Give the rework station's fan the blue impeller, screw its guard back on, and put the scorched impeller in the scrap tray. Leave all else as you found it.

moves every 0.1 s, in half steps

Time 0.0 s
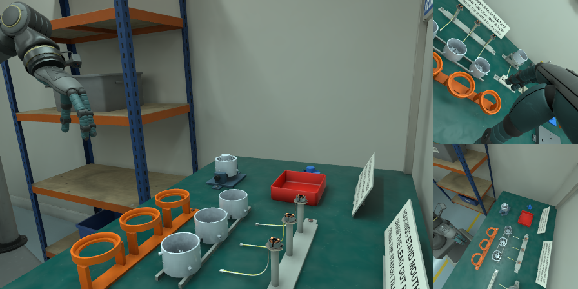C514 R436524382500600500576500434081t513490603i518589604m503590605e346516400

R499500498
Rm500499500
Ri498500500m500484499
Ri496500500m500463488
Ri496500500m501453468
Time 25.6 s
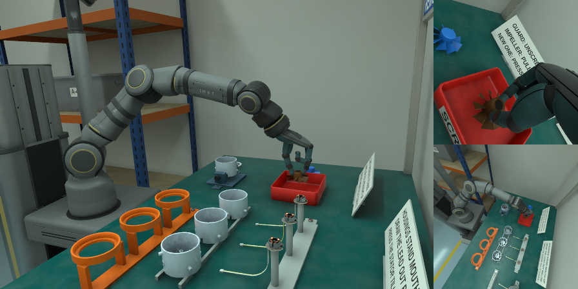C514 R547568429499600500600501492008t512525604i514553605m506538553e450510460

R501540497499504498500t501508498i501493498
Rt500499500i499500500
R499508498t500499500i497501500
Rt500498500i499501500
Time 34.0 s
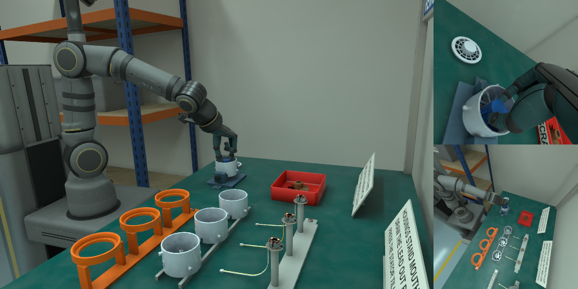C514 R503564457500600500583500556010t513522604i514552606m506538553e410491450

R499504498t502515496i501486496
R499506498t503524491i503478490
R499512498t504529488i505472487
R501516497t504529488i505472486
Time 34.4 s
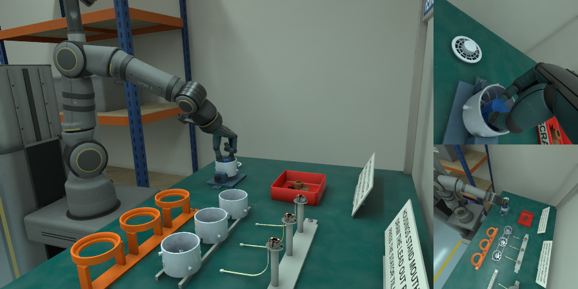C514 R503565457500600501583499556009t514523604i514552606m506538553e410490450

R500522500t504530488i505472486
R500524500
R500526500t503529488i506471485
hold
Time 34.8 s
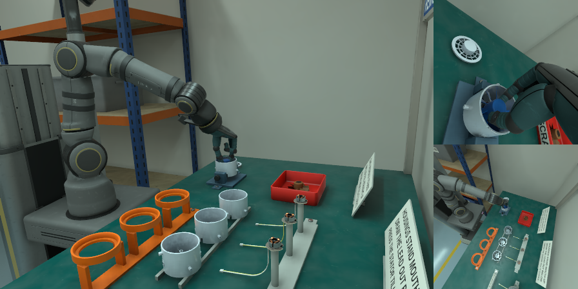C514 R503565457501600501583499556009t513523604i513551605m506538553e411490450

R500516500
R500506500
R500500500
R499494498
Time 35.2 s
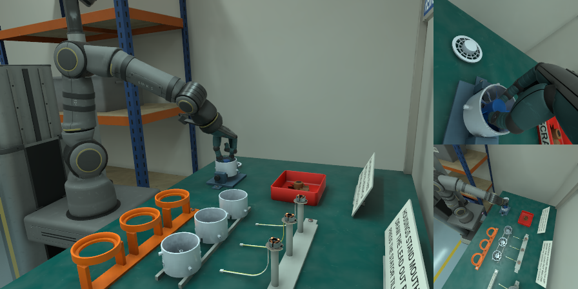C514 R503565457500600500583500556009t513523604i513551605m506538553e411491450

R499492498
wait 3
R500498500t502523492i504477490
R500502500t500508498i501492498
Rt500499500i500501500
R500500500t500499500i499501500
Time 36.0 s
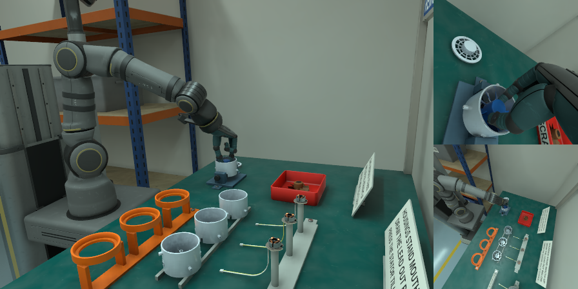C514 R503565457500600500583500556012t513521605i513553606m506538553e410490450

Rt500499500i499501500
R501494497t500501500i500499500
R501480497498498501500t500497499i500503499
R501464502t500498499i500504499m500500502
R505456529500494500500t500493500i500509499m500498503
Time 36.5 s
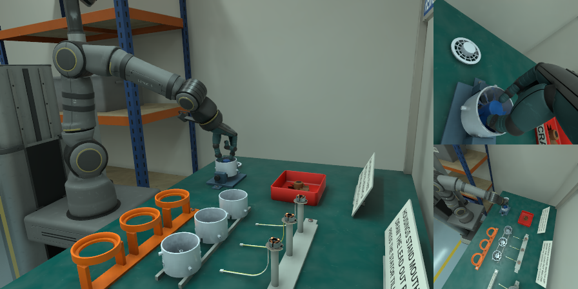C514 R503562457500600500582500557015t513519604i513556605m506538553e410490450

R509458560500490500500t500498500i500505500m500499505
R516470592500486500500t500496500i500506500m500499506
R519484613500486500500t500498500m499500505
R520500624500484500500m499500504
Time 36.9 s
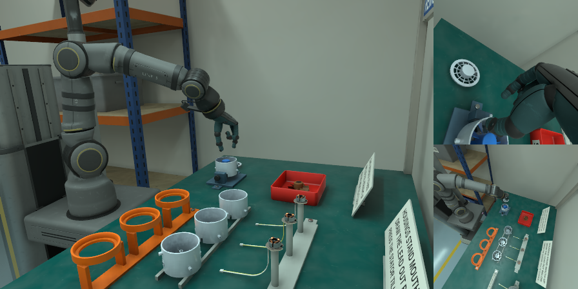C514 R505557468500600500579500562022t513515604i513563605m506536560e410490451

R520512624502486499500
R516542601502486499500
R511568573502490499500
R506578539500492500500
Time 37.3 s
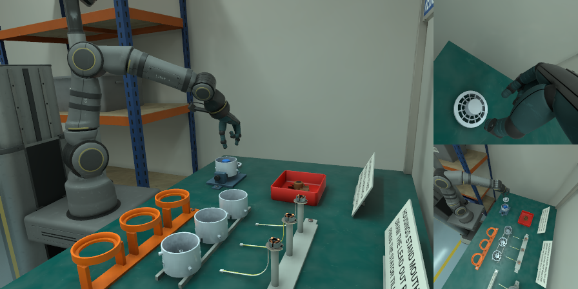C514 R508562486500600500574500568024t513514604i513564605m505536562e416491457

R502568517
R502544504
hold
hold
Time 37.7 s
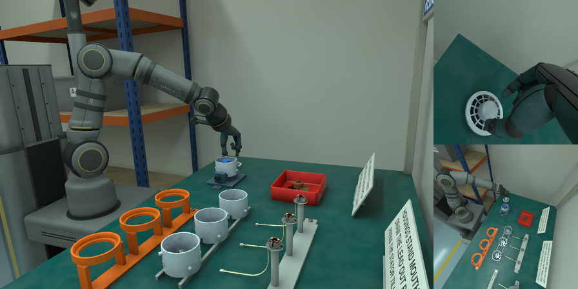C514 R508571488500600500572500569024t513514604i513564605m505536562e420492460

hold
hold
R500510500t500502500i500498500
R500520500t500504500i500497500
R500524500t500502500i500499500
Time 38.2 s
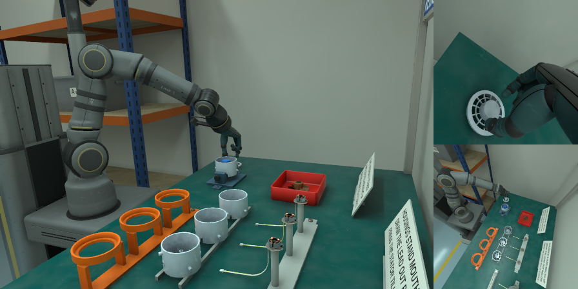C514 R508572488500600500572500569022t513515604i513563605m505536562e420493460

R499522498t500503500i500498500
R499514498t501507499i501493499m500500498
R499510498t500504500i500496500m500501500
Rt500503500i500496500
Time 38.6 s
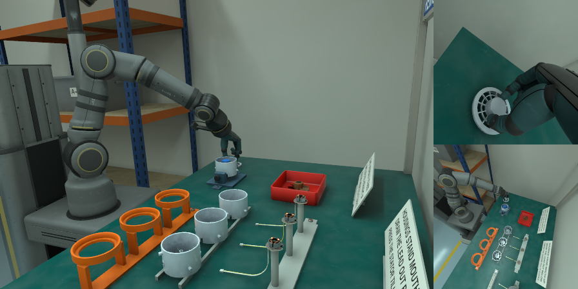C514 R508575488500600500572500569014t513521604i513558605m505536561e421493461

Rt499502501i499498501
Rt500503500i500496500
Rt500499500i500499500m500500501
Rt500503499i500496499
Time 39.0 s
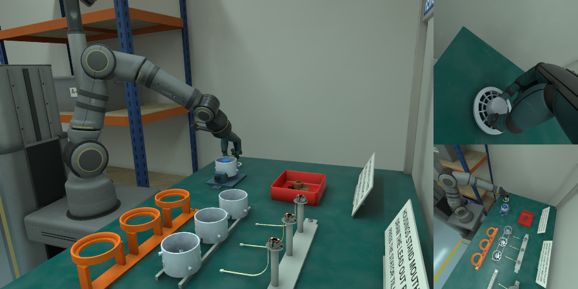C514 R508575488500600500572500569014t513521604i513557605m505537562e422493461

Rt501507498i501492498m500500498
R502490499500496500500t501511497i501490497
R502472499500488500500m500500497
R501444497502474499500i501490498m500500497
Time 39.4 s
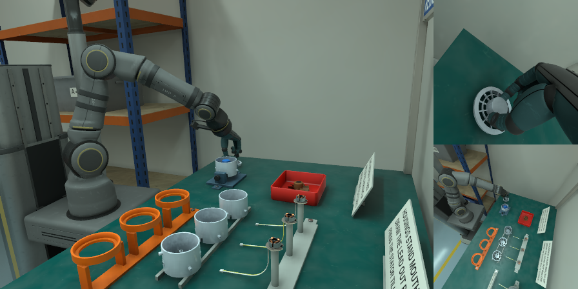C514 R508573488500600500570500571011t513523604i513556605m505537559e421493461

R499414494502460499500
R498400481500444500500m500500497
R494406461500428500500
R490430438500418500500e543514506
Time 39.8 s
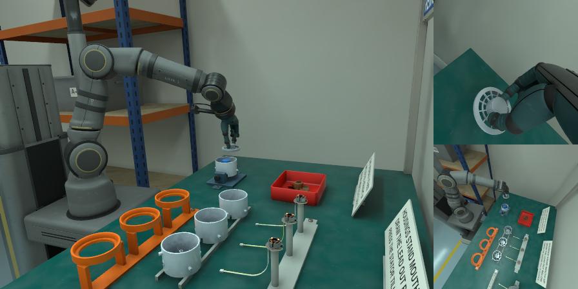C514 R507559485500600500545500589011t513523604i513556605m505537556e422493459

R487458418501412502500m500500498
R484478408501410502500
R482492400501410502500
R483498397501410502500i502490497m500501498
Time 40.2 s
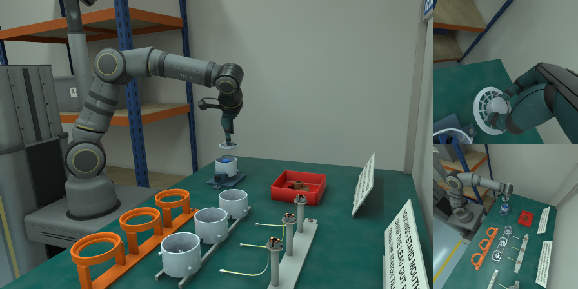C514 R505555471500600500498500600011t513523604i513556605m505537554e431496460

R484502399501412502500
R486508411501422502500
R487518433501438502500
R492520455500458500500
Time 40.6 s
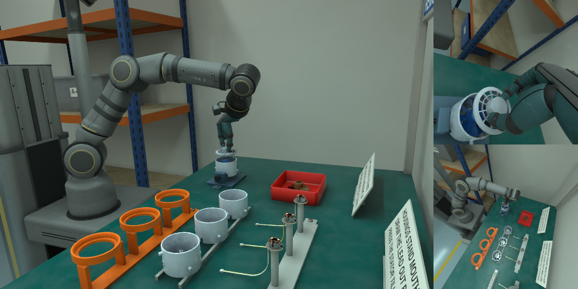C514 R503557458500600500458500591012t513523604i513556605m505538553e441502457

R496514478500476500500
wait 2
R499500498
hold
Rt500512497i501488496
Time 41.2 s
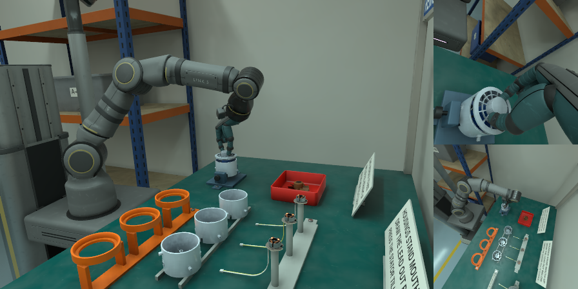C514 R503558456500600500452500588012t513523604i513556605m505538553e443503456

R499500498t501516496i502485495
R499502498i502484495
R499506498t501517495
R499508498
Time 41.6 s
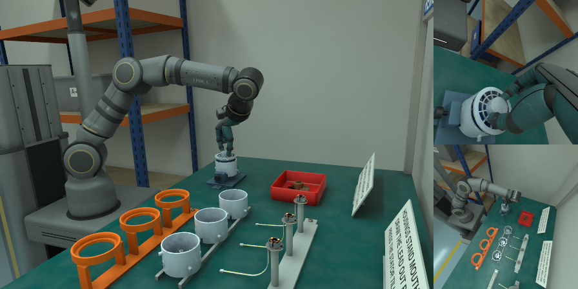C514 R502558456500600500452500588011t513523604i513556605m505538553e443503456

R499508498
R499508498500504500500
R499506498500528500500
R500502500500556500500
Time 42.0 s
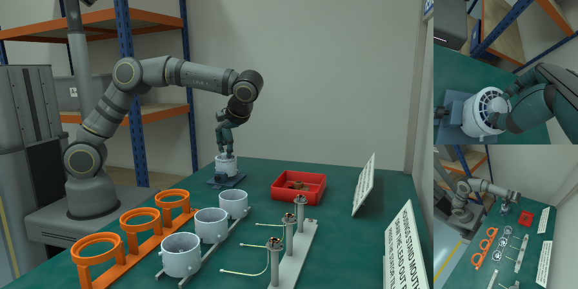C514 R502560456500600500455500589011t512523604i513556605m505538553e443503456

R500500500500594500500
R500500500500620500500
R500500500500638500500
R503500501500644500500
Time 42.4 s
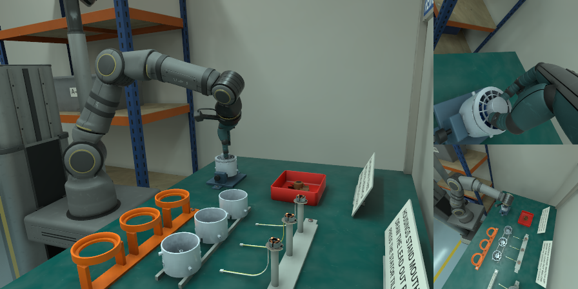C514 R502560456500600499510501600011t512523604i513556605m505538553e431496455

R503498501500648500500
R503498501500646500500
R504496500500638500500
R504496500501628497500
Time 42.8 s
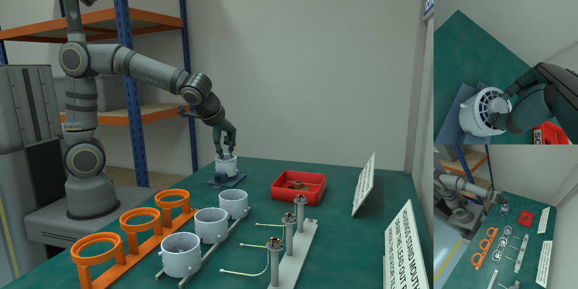C514 R502560457498600499578502563011t512523604i513555605m505538553e411491451

R506496499500618496500
R506496499500614496500
R505496497499610498500
R505496497499614498500t503517495
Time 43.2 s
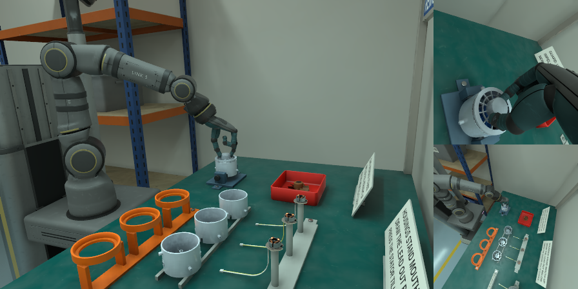C514 R502560457499600500600501505011t512523604i513555605m505538553e402490450

R505496496499618498500
R503498496498626496500
R501498497498634496500
R501500497499642498500
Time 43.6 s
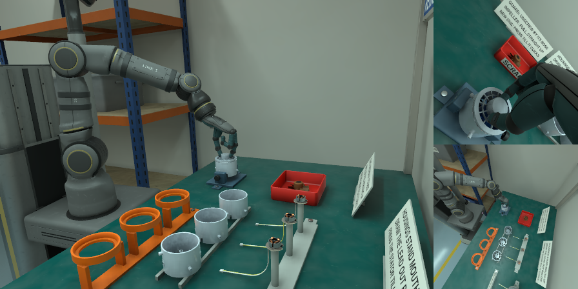C514 R503560457499600501582501443011t512523604i513555605m505538553e406490454

R499500498499648498500
R499500498497650499500
R499502498498652501500
R500502500499644503500e619544531
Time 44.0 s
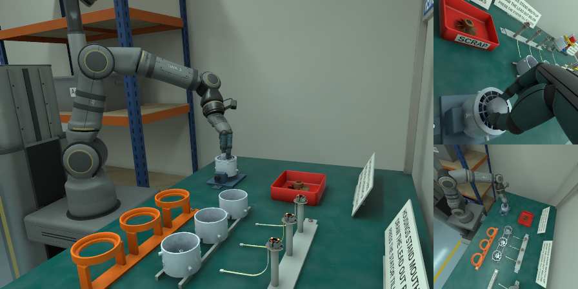C514 R503560456501600501517501401011t512523604i513555605m505538553e423493457

R500502500499628503500
R500500500499600503500t502510497i501490497
R500498500499562503500t500502500i500498500
R499496498t500499500i500501500
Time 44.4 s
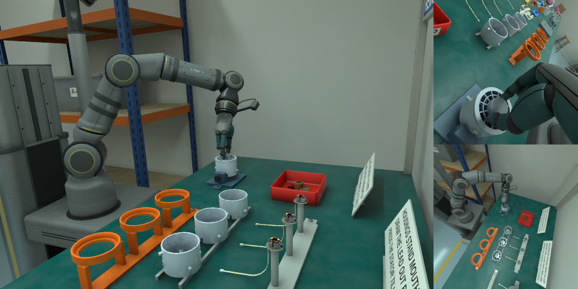C514 R503560456501600500462500408012t512523604i512556605m505538553e436499461

R499496498501512502500t500498500i500501500
R499496498t500498500i500501500
Rt500498500i500502500
Rt501495500i501505500m500499503
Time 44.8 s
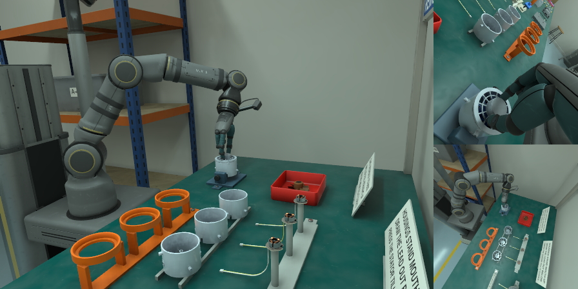C514 R503560456500600500454500411016t512520604i512558605m505538553e437500461

Rm500500505
Ri500503500m500500505
R499500498500498500500m500500505
R499500498500478500500m500499504
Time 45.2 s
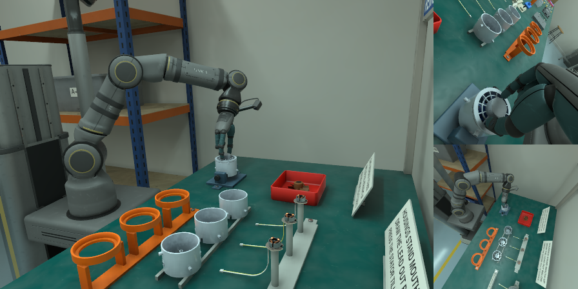C514 R503560456500600500454500411021t513516604i513563605m505538558e437500461

R499500498500450500500m500499504
R499498498500412500500m500500502
R497496499500382500500
R499494498500364500500
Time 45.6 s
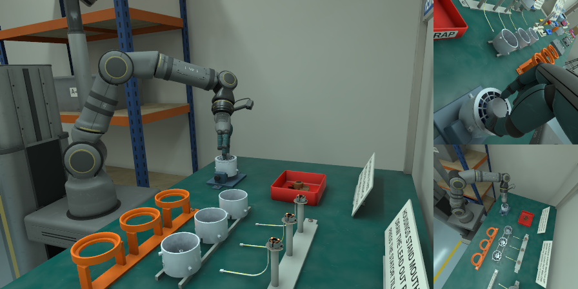C514 R503560456500600500489500401021t513516604i513563605m505537562e430496459

R499494498500354500500
R501494497500352500500
R503496496500350500500
R503496496499356498500
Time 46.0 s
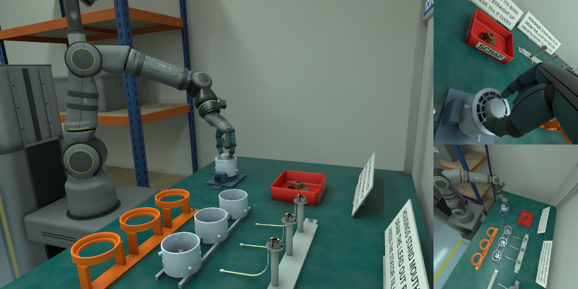C514 R502559456499600501555501417022t513516604i513563605m505537562e411490455

R504496498501364497500
R505496497501372497500
R506496499501380497500
R505496497499384498500
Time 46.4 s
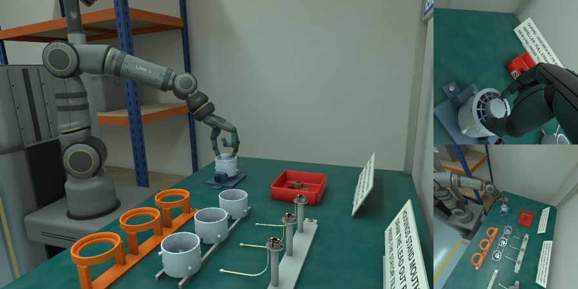C514 R503559456499600501599502484022t513516604i513563605m505537562e402490451

R504496498499386498500
R503496501499384498500
R504498503501378497500
R502498504503368496500
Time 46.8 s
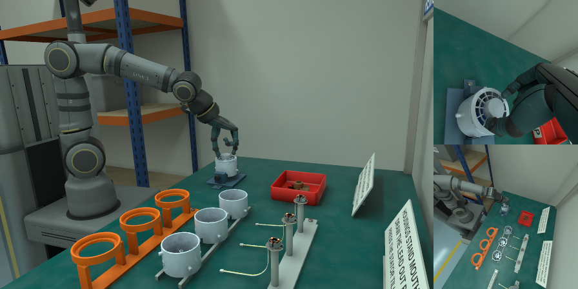C514 R503559456498600499590502544022t513516604i513563605m505537562e407490449

R501498502503358496500
R500498500503352496500e632530543
R500500500503350496500
R498504501502348499500
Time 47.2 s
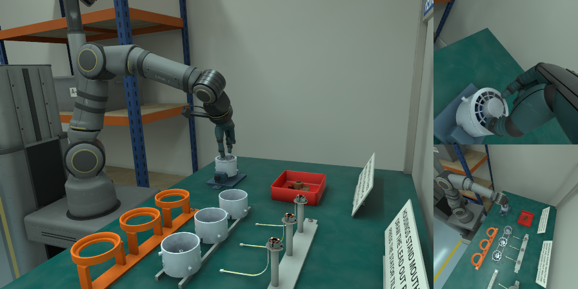C514 R503559457500600499533501594022t513516604i513563605m505537562e425494455

R497506499503354501500
R496506497503370501500
R496506497504398503500t500503500i500496500
R497504499501436502500t500505500i500495500
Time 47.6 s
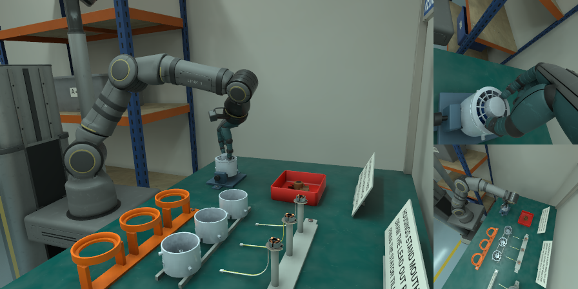C514 R503560457501600500461500592021t513516604i513562605m505537562e442502457

R497504499i500494500
R499502498500488500500t500504500i500494500
Rt500503500i500494500
Rt500504500i500496500
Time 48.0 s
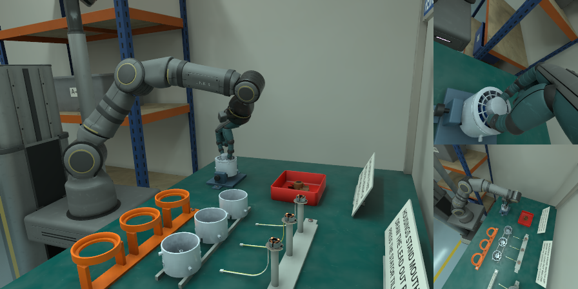C514 R503560457500600500449500586013t513521604i513556606m505537562e444504457

Rt500504499i501493498
Rt501512497i502486495m500500498
R499500498500502500500t502519494i504479492m500500497
R499500498500520500500i503480493
R499502498500548500500t502519494i503480493m500500497
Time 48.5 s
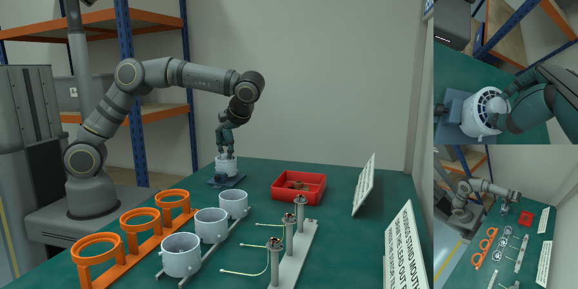C514 R503560457500600500450500587011t512522604i514555605m505537559e444504457

R499502498500584500500
R499502498500616500500m500500497e420452499
R499502498500636500500
R499502498500648500500t505519494m500500498
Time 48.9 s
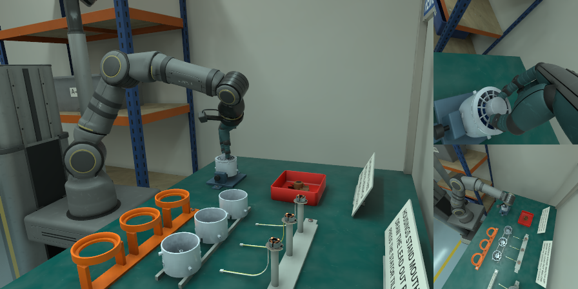C514 R503560457500600499500501600011t510522604i517554605m505537556e434497457

R502500499500652500500t506520494m500500498
R502500499501652502500
R502500499503644501500t507520493m500500498
R502498499502634499500
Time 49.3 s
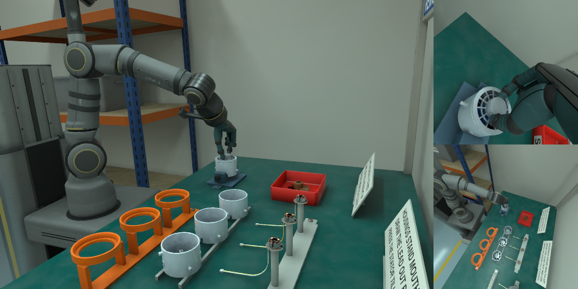C514 R503560457499600499566502575011t511522604i517554605m505537554e413491452

R503498501501624497500
R503496501500616496500
R503496501500610496500t507520493m500501499
R503498501501610497500
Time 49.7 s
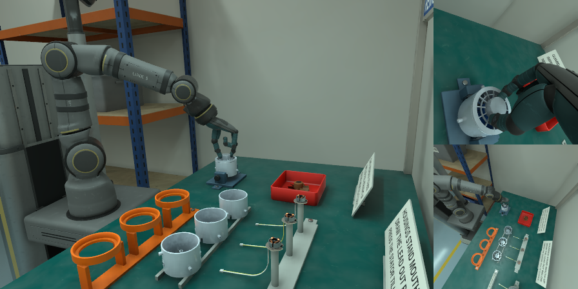C514 R503560456498600500599502510011t512522604i517554606m505537553e403490449

R503498501499616498500
R503498501499622498500t508520493
R503498501496632497500
R501500502498642496500
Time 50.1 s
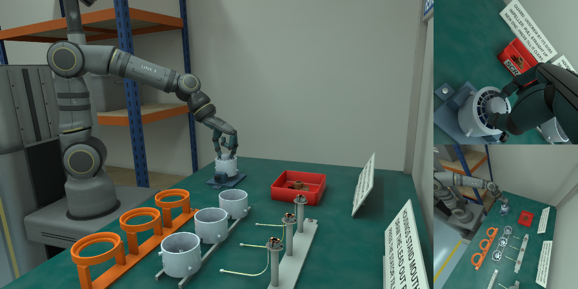C514 R502561456498600501586502449011t513522604i517554606m505538552e406490453

R501500502496648497500
R501502502496648497500
R502502504497626499500
R502502504497600499500
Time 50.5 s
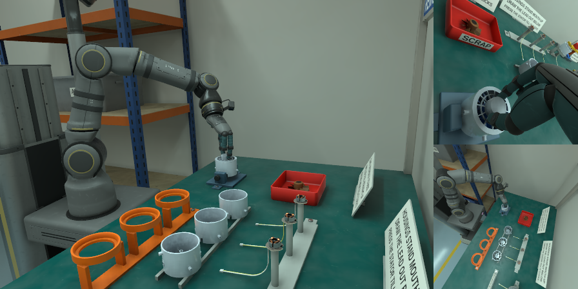C514 R502561456500600500525501403011t513522604i516554606m505538552e421493457

R503502501500576500500t508521493
R503502501500564500500
R504502500500560500500
R504502500500558500500
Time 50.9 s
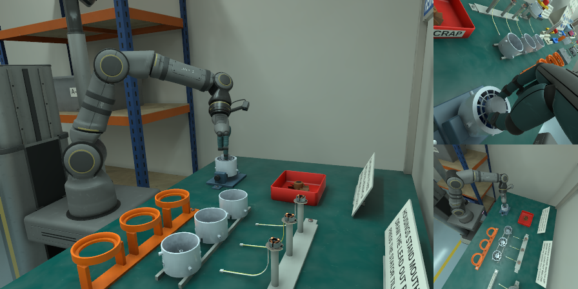C514 R502561456500600500486500401011t513522604i517554606m505538552e430496460

R504502500500558500500
R504502500500556500500
R504502498500544500500
Rt511520494i499479492
